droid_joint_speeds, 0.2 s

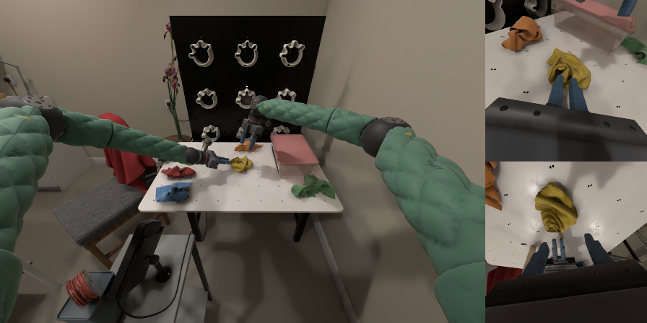R joints 89 19 -93 66 -72 80 98, 942 14 159, -15 29 -94, -81 -58 -5, 66. L joints 100 35 -135 88 -130 -20 42, 926 115 61, 41 -81 -42, -89 -45 0, 13. Torso joints 644. Base. Head 2 36. Camera 155 5 638, 80 3 -60, 4 -100 0

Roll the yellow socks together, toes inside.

[0.14, 0.14, -0.15, 0.22, -0.24, 0.11, -0.19, 0.33, 0.00, 0.00, 0.00, 0.00, 0.00, 0.00, 0.00, 0.88, 0.000, 0.000, 0.000, 0.00, 0.00, 0.00]
